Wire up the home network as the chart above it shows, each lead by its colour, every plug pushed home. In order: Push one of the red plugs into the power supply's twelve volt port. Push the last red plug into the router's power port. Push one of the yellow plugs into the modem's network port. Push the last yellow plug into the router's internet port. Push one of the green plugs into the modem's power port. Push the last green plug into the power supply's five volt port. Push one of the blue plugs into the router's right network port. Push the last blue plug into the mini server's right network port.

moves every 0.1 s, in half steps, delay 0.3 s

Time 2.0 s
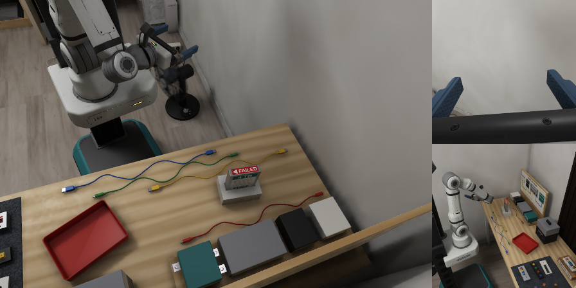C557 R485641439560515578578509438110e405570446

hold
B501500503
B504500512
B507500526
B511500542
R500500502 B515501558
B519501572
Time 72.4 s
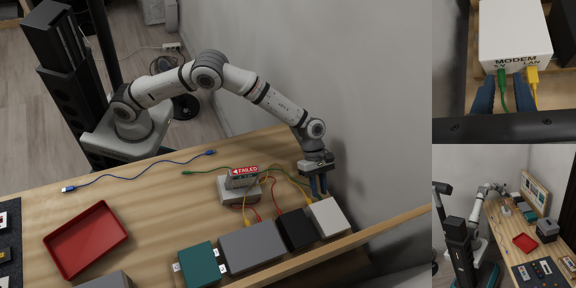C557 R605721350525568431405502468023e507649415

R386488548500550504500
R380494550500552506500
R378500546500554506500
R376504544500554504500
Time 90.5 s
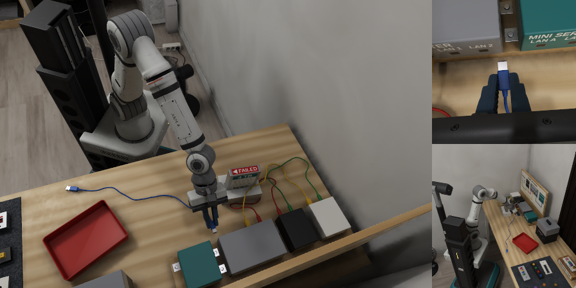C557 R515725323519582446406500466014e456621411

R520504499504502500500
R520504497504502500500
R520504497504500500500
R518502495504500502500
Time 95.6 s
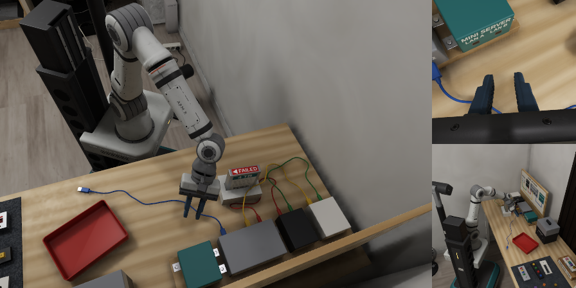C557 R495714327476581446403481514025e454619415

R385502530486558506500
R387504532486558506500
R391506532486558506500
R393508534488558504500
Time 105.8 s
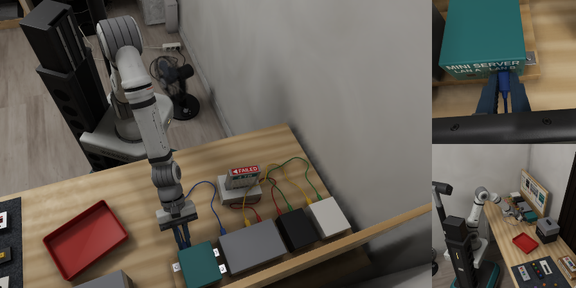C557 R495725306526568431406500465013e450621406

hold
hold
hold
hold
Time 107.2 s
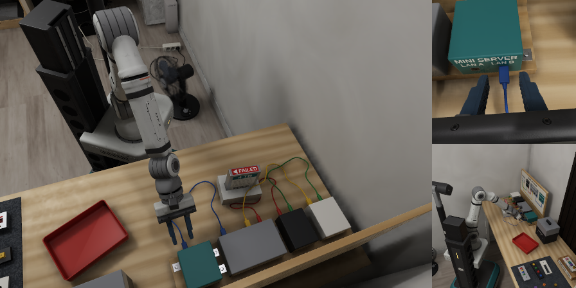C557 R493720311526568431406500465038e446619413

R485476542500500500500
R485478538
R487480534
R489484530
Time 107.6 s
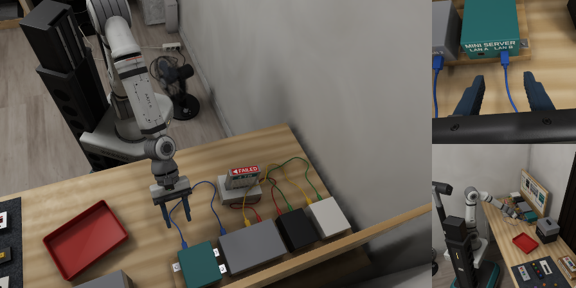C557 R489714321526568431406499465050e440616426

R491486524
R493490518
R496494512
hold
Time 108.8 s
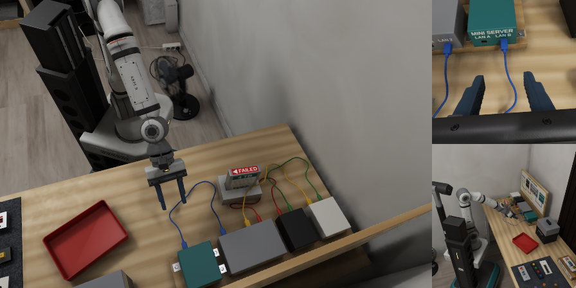C557 R485708332525568431406499465050e433615439

hold
hold
hold
hold
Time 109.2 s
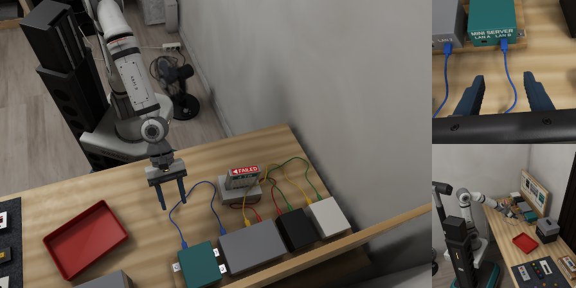C557 R485708332525568431406499465050e433615439

done
